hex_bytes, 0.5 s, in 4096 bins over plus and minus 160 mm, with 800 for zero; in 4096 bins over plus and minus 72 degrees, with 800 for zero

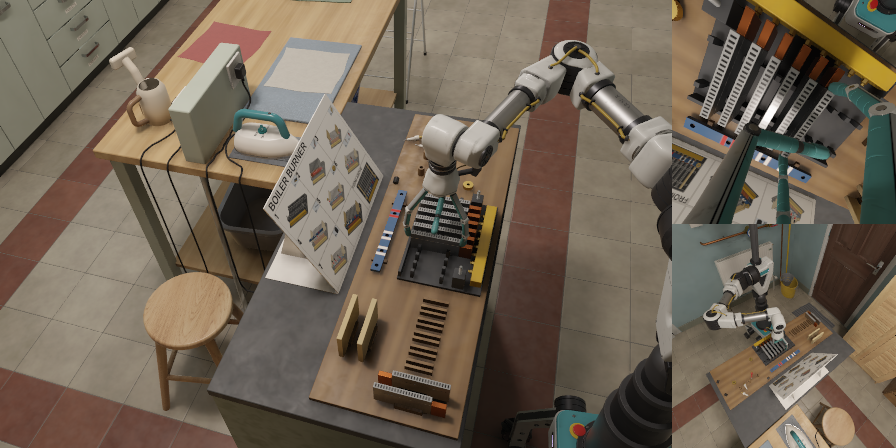R 167 1124 989, 1 100 3, -31 4 -95, 121, tips 0 53 154, 65 36 202, -64 35 202. Base. Camera 1202, -6 74 67, 100 7 0

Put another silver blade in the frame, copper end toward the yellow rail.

8008008008008008003EB8008008008AA8507ED7588557F0800800800
